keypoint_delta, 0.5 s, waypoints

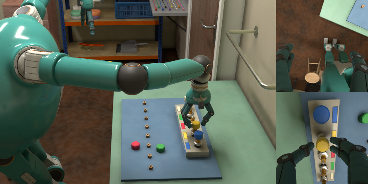R 215 784 1172, 1 100 0, -100 1 -5, 35, tips 0 -27 145, 12 26 147, -12 26 146. L -224 568 1618, 0 100 0, 33 0 -94, 126, tips 0 75 145, 12 -74 147, -12 -74 147. Base. Camera 880, 0 49 87, 100 0 0

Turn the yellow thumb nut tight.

R499500501469500552529500449t500500500i500500500m500500500 L500500500
